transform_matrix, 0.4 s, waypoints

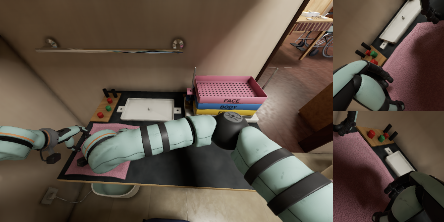R 431 174 39, 1 0 -100, 99 13 1, 40, tips 13 13 105, 18 65 105, 3 66 106. L 435 350 38, 0 -1 -100, -99 16 0, 39, tips 13 -13 105, 18 -65 106, 3 -65 106. Base. Head 3 32. Camera 230 7 471, 66 4 -75, 5 -100 -1
right matrix: -0.126 0.992 0.005 0.431 0.992 0.126 0.002 0.174 0.001 0.006 -1.000 0.039; gripper: 0.040; thumb: 0.013 0.013 0.105; index: 0.018 0.065 0.105; middle: 0.003 0.066 0.106
left matrix: -0.160 -0.987 -0.002 0.435 -0.987 0.160 -0.007 0.350 0.007 0.000 -1.000 0.038; gripper: 0.039; thumb: 0.013 -0.013 0.105; index: 0.018 -0.065 0.106; middle: 0.003 -0.065 0.106
base: 0.000 0.000 0.000
head: 0.054 0.559

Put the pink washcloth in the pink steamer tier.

right matrix: -0.116 0.993 0.005 0.432 0.993 0.116 0.001 0.176 0.001 0.005 -1.000 0.018; gripper: 0.039; thumb: 0.013 0.013 0.104; index: 0.018 0.066 0.105; middle: 0.003 0.066 0.105
left matrix: -0.159 -0.987 -0.003 0.435 -0.987 0.159 0.000 0.348 0.000 0.003 -1.000 0.016; thumb: 0.013 -0.014 0.105
head: 0.054 0.557
